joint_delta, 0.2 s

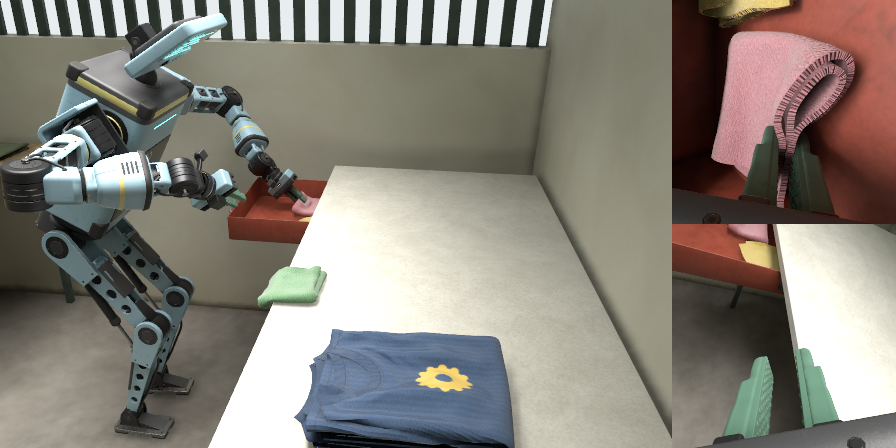R joints 147 88 -123 124 127 -38 -91, 456 -275 979, 39 75 -54, 81 0 58, 20. L joints 92 70 -108 113 -3 -41 0, 510 369 719, 74 -2 -67, -66 14 -74, 9. Torso joints 384. Base. Camera 867 -1624 1540, -10 91 -41, 99 12 0

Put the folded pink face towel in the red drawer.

R500499500500501500500500 L503476504461520518490491
